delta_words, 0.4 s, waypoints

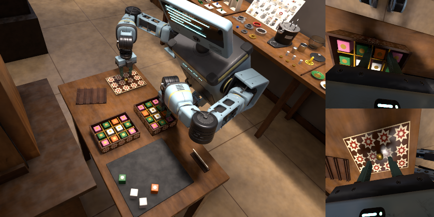R -119 893 1064, 0 100 0, 84 1 55, 45. L 115 922 809, 0 100 2, 55 1 -84, 43. Base. Camera 968, 8 74 67, 99 -11 0

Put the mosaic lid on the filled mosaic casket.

R down 12 tipaway 0 L right 1 up 15 near 1 open 1
